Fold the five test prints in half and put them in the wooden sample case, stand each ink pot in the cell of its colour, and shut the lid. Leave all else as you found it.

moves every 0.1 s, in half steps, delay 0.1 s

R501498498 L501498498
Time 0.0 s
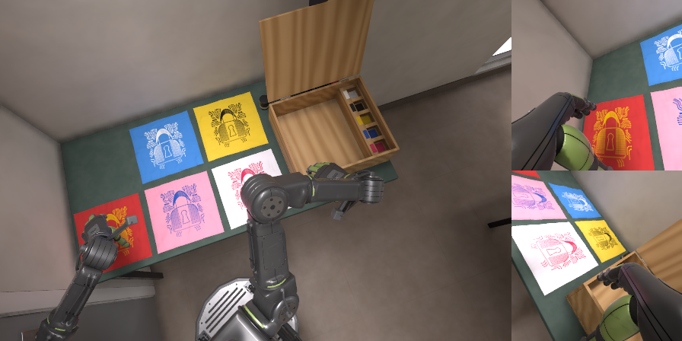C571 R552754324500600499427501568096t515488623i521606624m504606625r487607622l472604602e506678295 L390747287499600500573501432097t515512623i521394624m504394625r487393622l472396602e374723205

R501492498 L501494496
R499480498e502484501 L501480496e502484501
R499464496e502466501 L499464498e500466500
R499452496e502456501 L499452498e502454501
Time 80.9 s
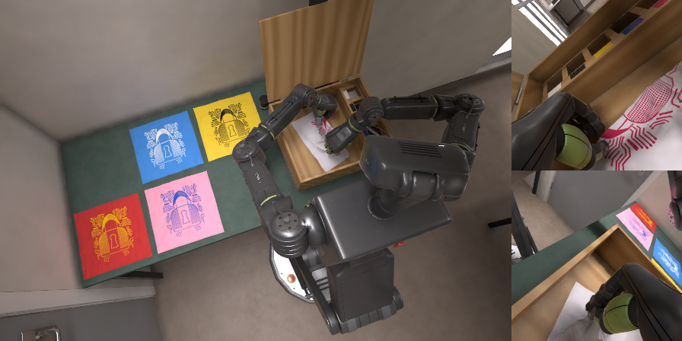C571 R572782366503600501414503449000t513541624i521545624m504550626r487547622l472549609e664734379 L565793409500600500406500466018t515470624i521436626m504437625r487438622l472436610e494743345

R491510489 Lm500499500
R493512489500498500500 Lt500499500
R493512489500498500500 Li500501500m500501501
R491512487500498500500
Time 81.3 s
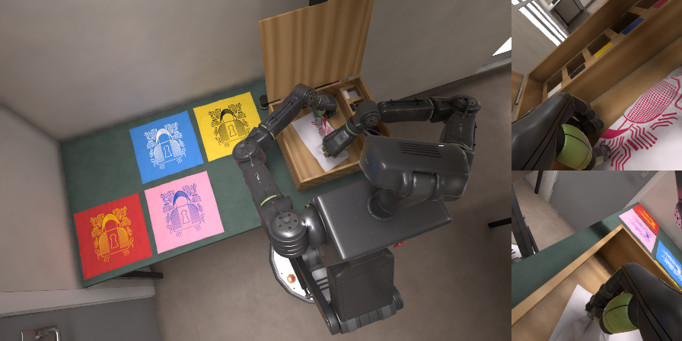C571 R571785364503600502415503447000t513541624i521545624m504550626r487547622l472549609e662737380 L565793409500600500406500466025t515473625i521433626m504433625r487433622l473431609e494743345

R491510487500498500500
R493510488500498500500
R495510488500498500500
R493512488500498500500
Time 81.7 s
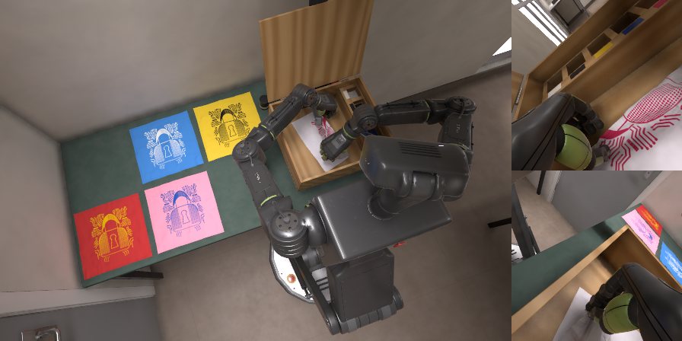C571 R569788362503600502416503446000t513541624i521545624m504550626r487547622l472549609e660738380 L565793409500600500406500466025t515473624i521434626m504434626r487433622l473431609e494743345

R493512488
R495512488500498500500
R495510488 L499496498
R495510488502498501500 L499494498
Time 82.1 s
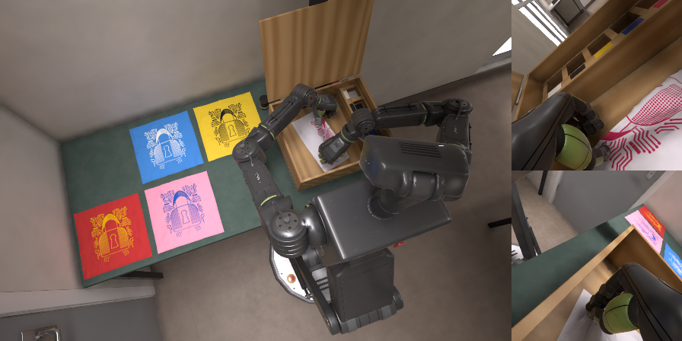C571 R568791360503600501417503445000t513541624i521545624m504550626r487547622l472549609e659741380 L565793409500600500406500466025t515473624i521434626m504434626r487433622l473431609e494743345

R495508488
R497506491 L499496498
R498504493 L499496498
hold
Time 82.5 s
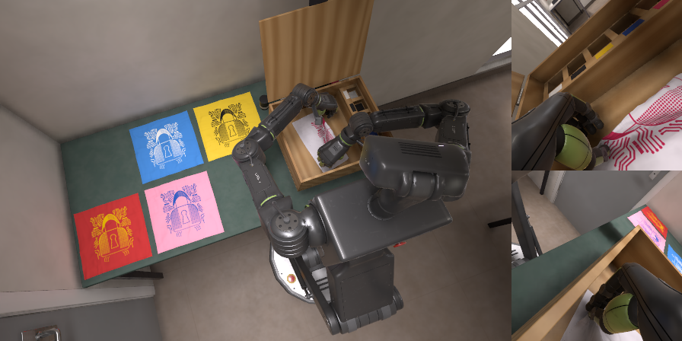C571 R568793358503600502417504444000t513541624i521545624m504550626r487547622l472549609e658742379 L565793409500600500406500466025t515473624i521434626m504434626r487433622l473431609e493743345

hold
hold
R497498497
hold
R495498494499500502500
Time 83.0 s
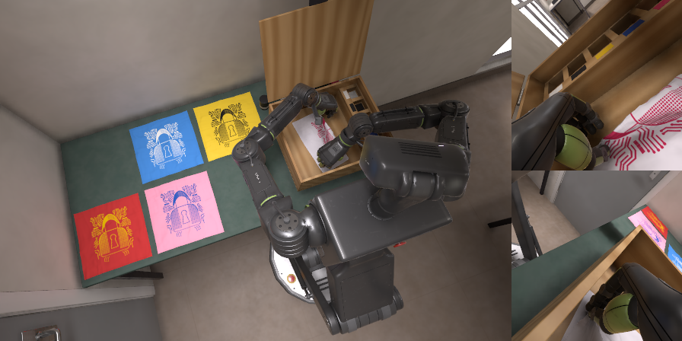C571 R567793358503600502417504444000t513541624i521545624m504550626r487547622l472549609e658742379 L565793409500600500406500466025t515473624i521434626m504434626r487433622l473431609e493743346

R494500494
R492500491
R494500492498500499500
R495500494
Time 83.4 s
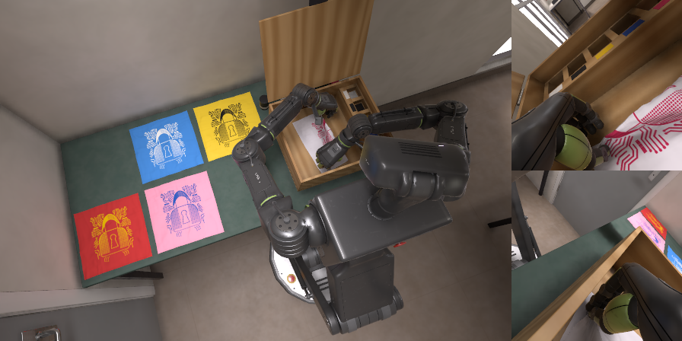C571 R566794356502600501417502444000t513541624i521545624m504550626r487547622l472549609e657743379 L565793409500600500406500466025t515473624i521434626m504434626r487433622l473431609e493743346

R495500496
hold
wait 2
Rt506528486i498488494m501490494r500502500l499502500
Rt504512494i500501499m500501497r500510501l498509501
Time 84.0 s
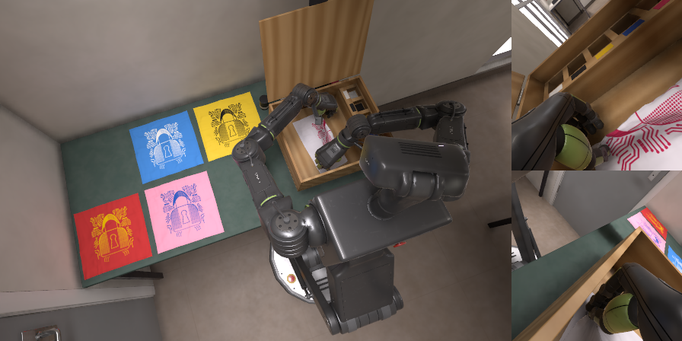C571 R565794356502600501417502444000t513541624i521545624m504550626r487547622l472549609e656743379 L565793409500600500406500466025t515473624i521434626m504434626r487433622l473431609e493743346

Rt502492500i501516502m500513500r500515501l499516501
Rt502483501i500520501m501516499r500515500l500517500
Rt502479503i499516500m501517500r501510499
Rt501487502i499513500m500509500r500508499l501507499
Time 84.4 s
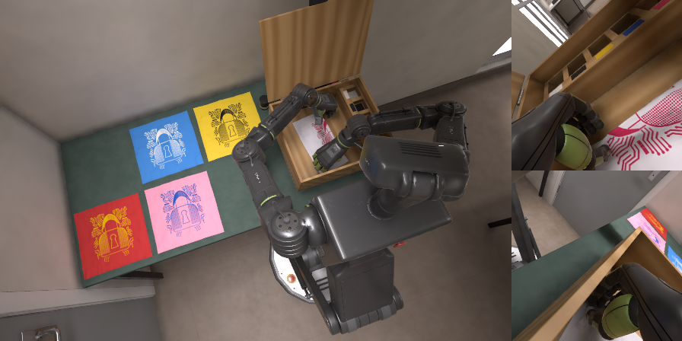C571 R565794356502600501417502444021t515529624i522563625m504566625r487563622l471567610e656743379 L565793409500600500406500466025t515473624i521434626m504434626r487433622l473431609e493743346

Rt500496500i499505500m500503500r500506500l501504500
Rt500501500
hold
hold
hold
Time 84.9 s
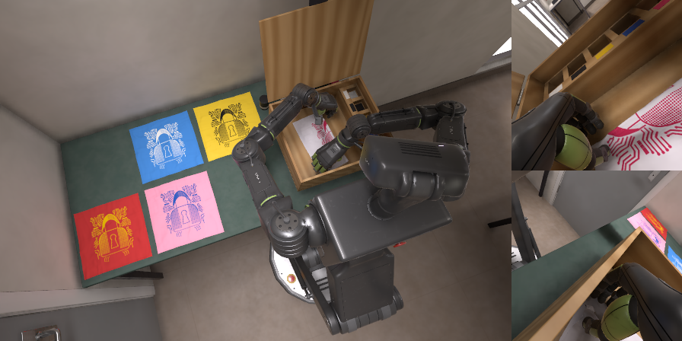C571 R565794356502600501417502444029t515525625i521568625m504569625r487569622l472571610e656743379 L565793409500600500406500466025t515473624i521434626m504434626r487433622l473431609e493743346

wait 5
R499488498 L499488498
R499478498 L499476498
R496466499 L499464498
R494456500 L499454498
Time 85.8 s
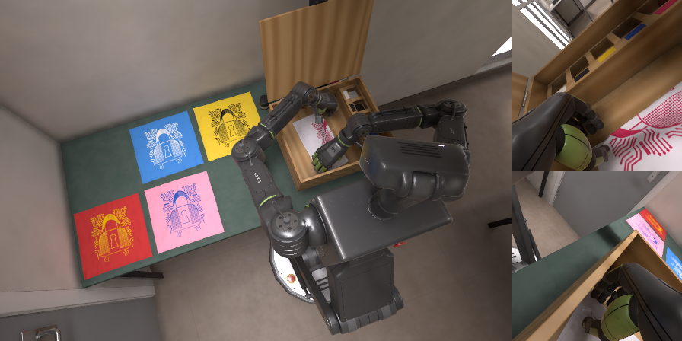C571 R565790356502600501417502444029t515525625i521568625m504569625r487569622l472571610e656742380 L565789409500600500406500466025t515473624i521434626m504434626r487433622l473431609e493741346

R493448502e490472518 L499448498
R493444502500502500500 L499446498
R494446506501508498500 L493444496
R493448510501514498500 L486446492
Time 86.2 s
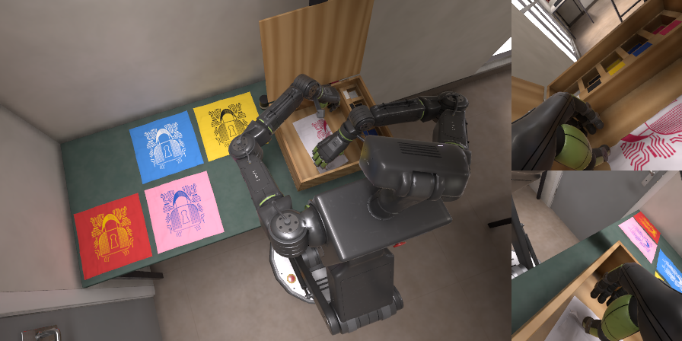C571 R564778358502600501416502446029t515525625i521568625m504569625r487569622l472571610e654736384 L564777409500600500406500466024t515473624i521434626m504434626r487433622l473431609e491736347

R490448514500516500500 L477448487
R487450515500516500500 L468450482
R486452519501516498500 L460454480
R487454523502516499500 L455456476e459478483
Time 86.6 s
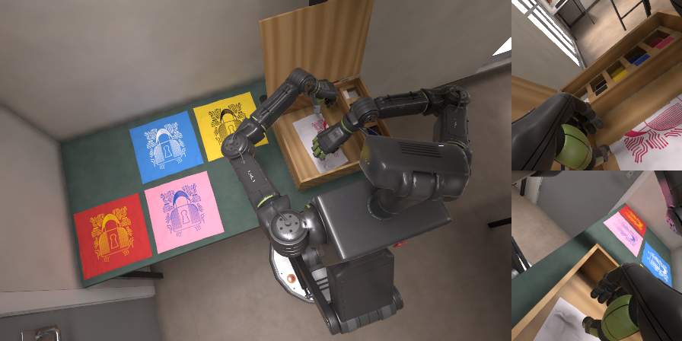C571 R561767362502600501410502457029t515525625i521568625m504569625r487569622l472571610e653731386 L558767406500600501406500466024t515473624i521434626m504434626r487433622l473431609e484732346

R489460524502514501500 L453462475
R490466520500512500500 L457468476
R491476516500508500500 L468478482
R494482513500506500500 L477484487
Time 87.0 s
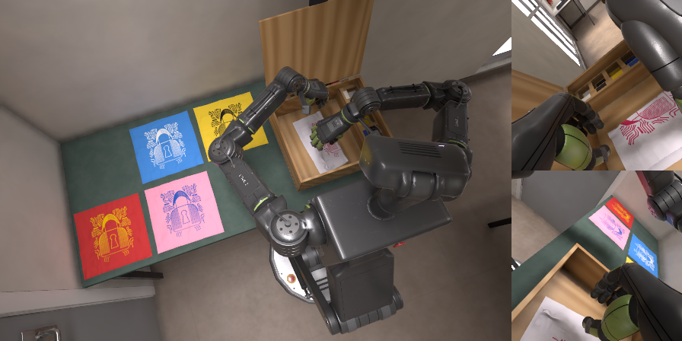C571 R559760367502600501406502465029t515525625i521568625m504569625r487569622l472571610e651727388 L549760401500600501406500466024t515473624i521434626m504434626r487433622l473431609e476729342

L488492492
hold
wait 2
R499498498 L499498498
B499502500
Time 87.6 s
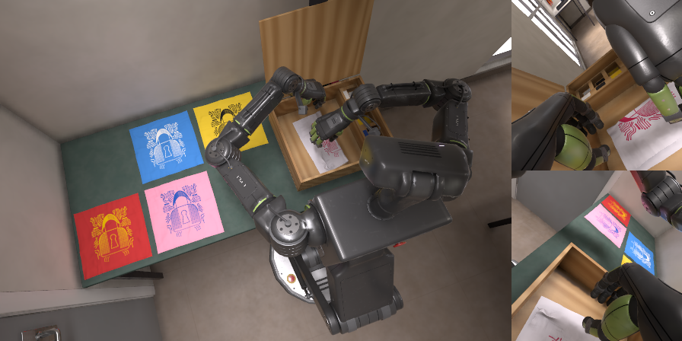C571 R559759367502600501406502467029t515525625i521568625m504569625r487569622l472571610e651727388 L547759401500600500406500466024t515473624i521434626m504434626r487433622l473431609e475729341

B498507500
B496515500
L495496494 B493524500
B490532500
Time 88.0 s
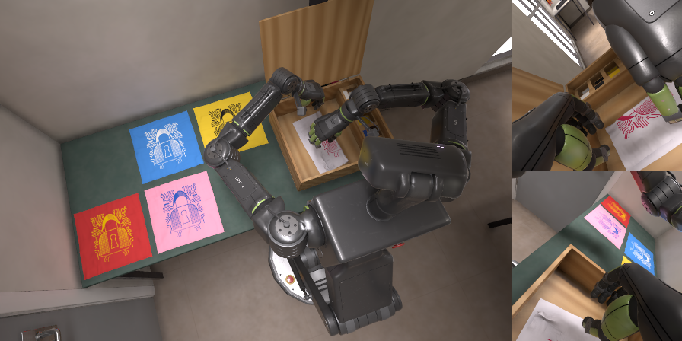C571 R557759366502600500406502467029t515525625i521568625m504569625r487569622l472571610e648727386 L545759399499600500406500466024t515473624i521434626m504434626r487433622l473431609e472728339

B488539501
B486545501
B484551500
B483555500
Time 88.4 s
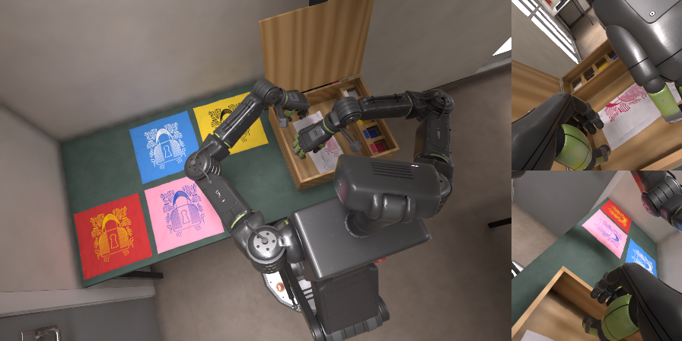C571 R540759354502600501406502466029t515525625i521568625m504569625r487569622l472571610e629727373 L528759387500600500406500466024t515473624i521434626m504434626r487433622l473431609e453728325

B481560500
B480563501
B480565501
B480566501
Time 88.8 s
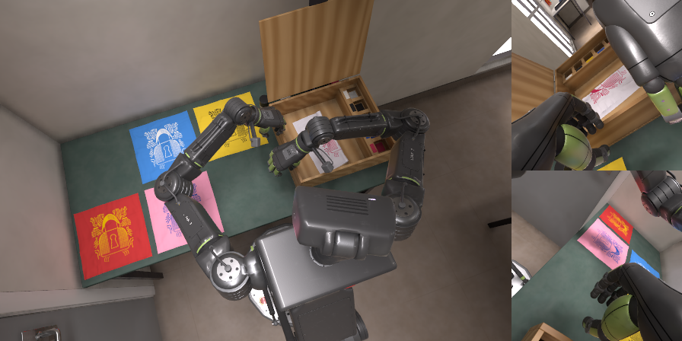C571 R517759337502600501406502466029t515525625i521568625m504569625r487569622l472571610e606727356 L506759370500600500406500466024t515473624i521434626m504434626r487433622l473431609e430728308

B480566500
B480566500
B480564500
B481561501
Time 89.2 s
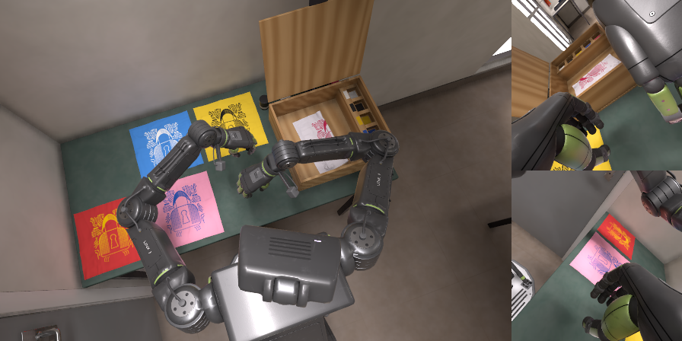C571 R496759321502600501406502466029t515525625i521568625m504569625r487569622l472571610e588727342 L484759354500600500406500466024t515473624i521434626m504434626r487433622l473431609e412728294

B482557501
B484552500
B486546500
B488541500
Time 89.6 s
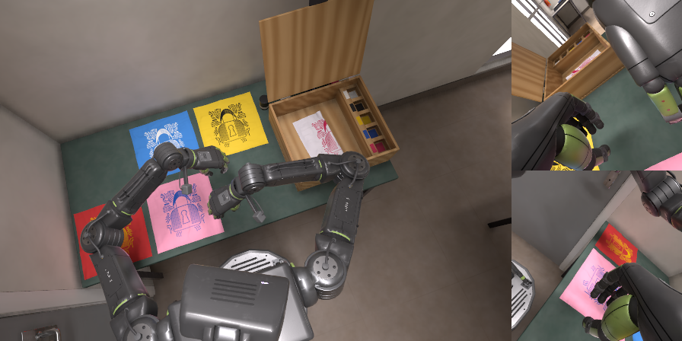C571 R472759303503600501406503466029t515525625i521568625m504569625r487569622l472571610e562727323 L460759336500600501406500465024t515473624i521434626m504434626r487433622l473431609e386728275

B490534500
B491527500
B494518501
B497510501
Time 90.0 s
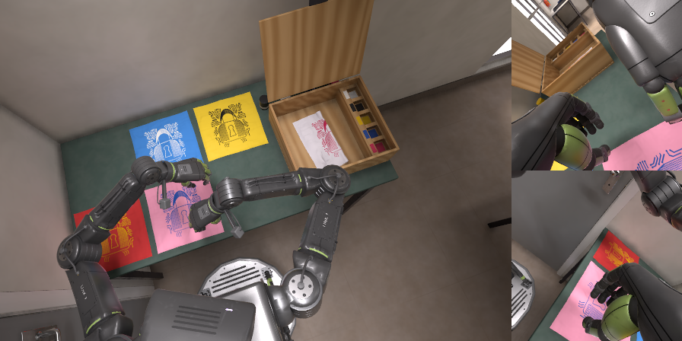C571 R460759295503600501406503466029t515525625i521568625m504569625r487569622l472571610e552727316 L448759328500600500406500465024t515473624i521434626m504434626r487433622l473431609e376728267

hold
hold
hold
hold
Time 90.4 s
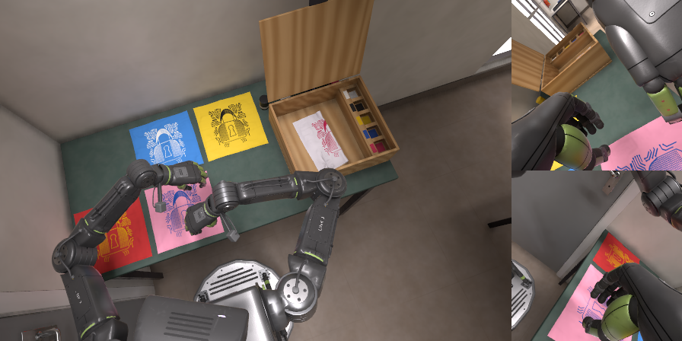C571 R459759294502600501406502466029t515525625i521568625m504569625r487569622l472571610e551727315 L447759327500600500406500465024t515473624i521434626m504434626r487433622l473431609e375728267

hold
hold
hold
hold
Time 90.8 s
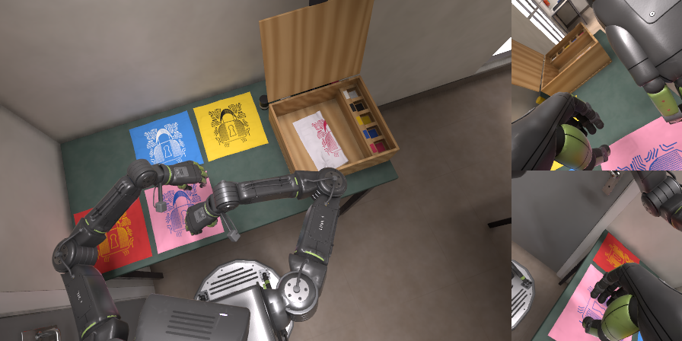C571 R459759294502600501406502466029t515525625i521568625m504569625r487569622l472571610e551727315 L447759327500600500406500465024t515473624i521434626m504434626r487433622l473431609e375728267

R488500498t500497500i500503500m500503500r500503500l500503500 L488498498t500503500i500497500m500496500r500496500l500497500
R474500496t500496500i500504500m500504500r500505500l500505500 L473500500t500506500i500494500m500493500r500493500l500494500
R459504496 L456504501t500506500i500494500r500494500
R447508496 L445506502500502500500
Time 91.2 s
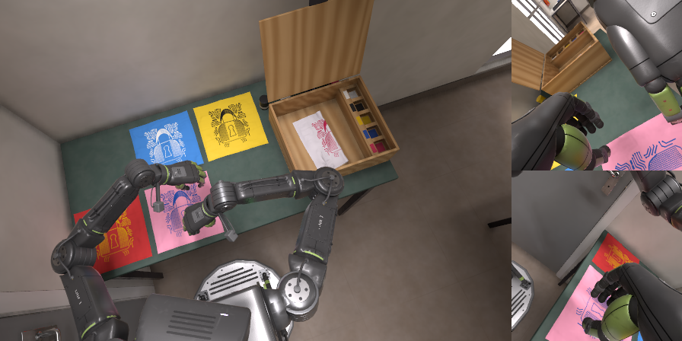C571 R456759294502600501406502466033t515523625i521571625m504571625r487571622l472573610e548727316 L444759327500600500406500465030t515475624i521431626m504431626r487430622l473428609e374729266

R437512495500502500500 L434512503
R433516494 L430518502500502500500
R433522492502502501500 L429522501499502502500
R436526491 L433524501499502502500
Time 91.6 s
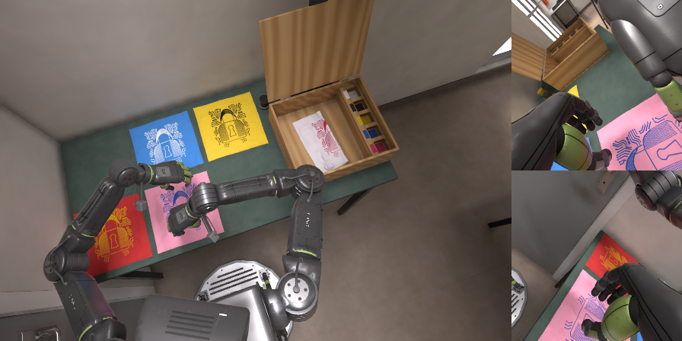C571 R441763294503600500406503467036t515521625i521572625m504573625r487574622l472576610e531730319 L429763328500600500406500467037t515479624i521427626m504427626r487427622l473425609e368730259

R441528488 L437528500
R446530486 L440530498499502502500
R450534485501502502500 L444532500
R453536484 L448536499
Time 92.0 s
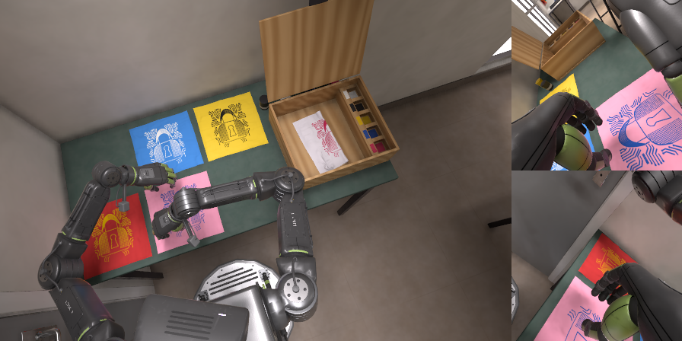C571 R428770291503600501405503467036t515521625i521572625m504573625r487574622l472576610e519734317 L415770329499600500405499468037t515479624i521427626m504427626r487427622l473425609e365733255

R457542483 L451542498e491508487
R459548483 L455548497
R467548486 L464548495
R472544487e475518486 L470546495
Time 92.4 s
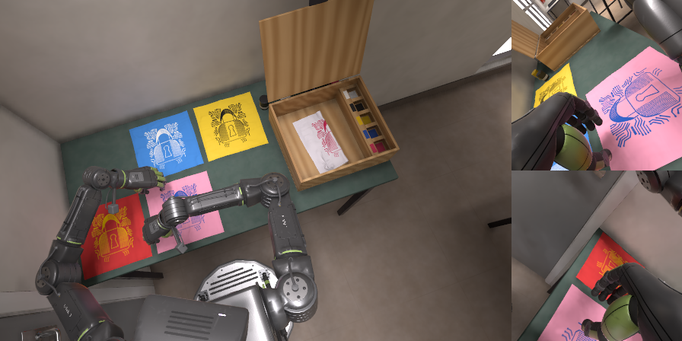C571 R419779289503600501405503468036t515521625i521572625m504573625r487574622l472576610e512738315 L405778329499600500405499468037t515479624i521427626m504427626r487427622l473425609e363735252

R482536490 L478536497
R488524492 L486524498
R495512496 L497512497
R501500498
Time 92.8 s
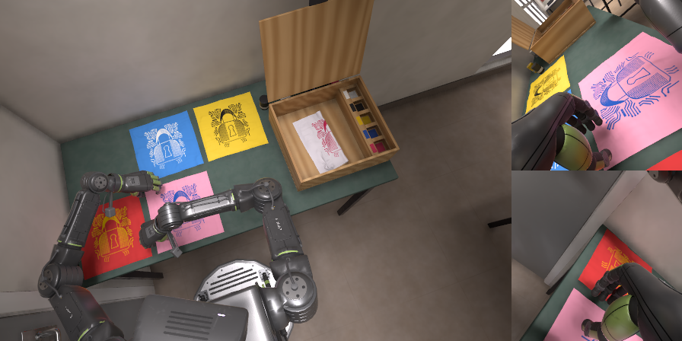C571 R414788287503600501405503468036t515521625i521572625m504573625r487574622l472576610e508742312 L399787328499600500405499468037t515479624i521427626m504427626r487427622l473425609e363738250

hold
hold
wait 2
R504498501
L504496501
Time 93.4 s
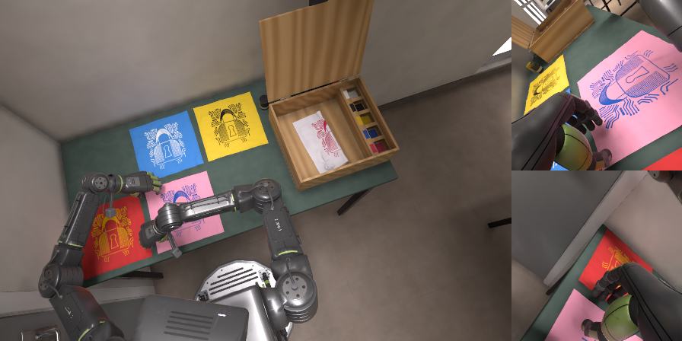C571 R414788287502600501405503468036t515521625i521572625m504573625r487574622l472576610e508742312 L399787328499600500405499468037t515479624i521427626m504427626r487427622l473425609e363738250

hold
hold
hold
R502500499 L503502497
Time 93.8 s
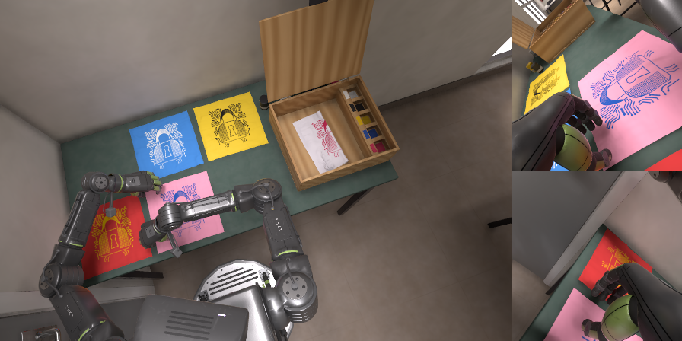C571 R414788287502600501405503468036t515521625i521572625m504573625r487574622l472576610e508742312 L399787328499600500405499468037t515479624i521427626m504427626r487427622l473425609e364738251

R502506499 L503506497
R502512499 L502510499
R502516499 L502514499
R502520499 L504520499
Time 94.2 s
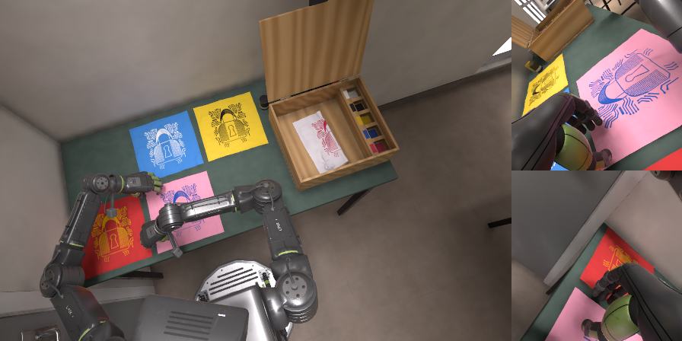C571 R414791287502600501405503468036t515521625i521572625m504573625r487574622l472576610e508743312 L399790328499600500405499468037t515479624i521427626m504427626r487427622l473425609e364739250

R502522499498500499500 L502522499
R502520499 L502520499
R502518499 L502516499
R502514499 L504512499
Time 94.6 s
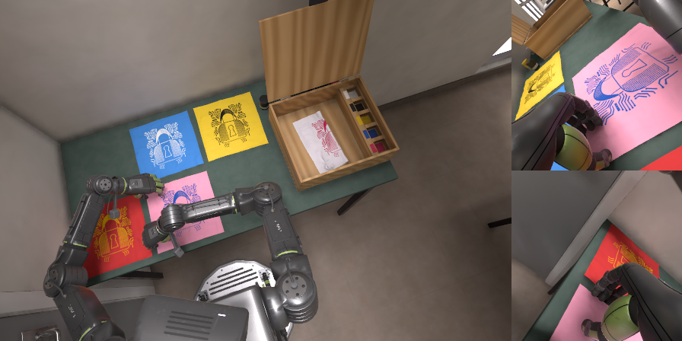C571 R415795287503600500405503468036t515521625i521572625m504573625r487574622l472576610e509745311 L399794328499600500405499468037t515479624i521427626m504427626r487427622l473425609e365741250

R502508499 L503508497
hold
hold
R500498500
hold
